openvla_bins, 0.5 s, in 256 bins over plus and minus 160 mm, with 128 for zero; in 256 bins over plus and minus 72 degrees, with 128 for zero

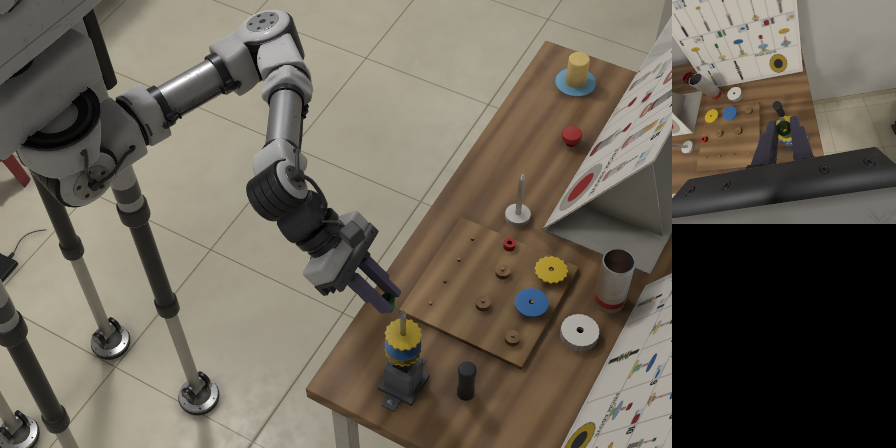R 71 103 1556, 67 66 34, -45 72 -52, 18. Camera 1528, -5 -61 -79

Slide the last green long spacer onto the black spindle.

143 133 127 128 128 128 28
